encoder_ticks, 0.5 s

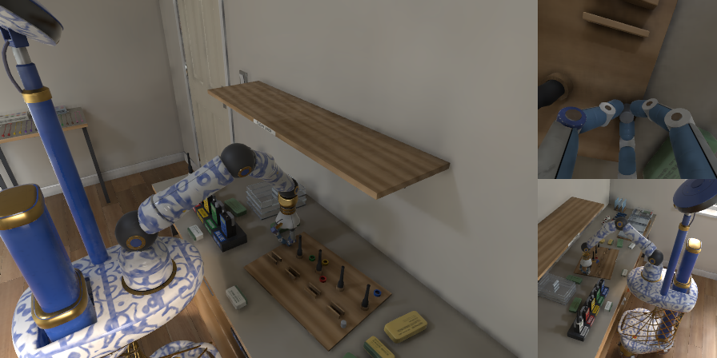R joints 15 56 27 89 -33 43 -56, 579 25 25, 0 0 -100, 13 99 0, 11, tips 0 -14 146, 10 6 146, -12 7 146. Torso joints 528. Base. Camera 14 -806 915, 43 74 -51, 86 -52 -2
2224,2683,2355,3060,1669,2542,1405,11,0,-14,146,10,6,146,-12,7,146,528,0,0,2048

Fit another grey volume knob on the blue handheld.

2246,2586,2403,3124,1688,2583,1440,0,0,-1,140,-5,-4,136,4,-2,137,528,0,0,2048
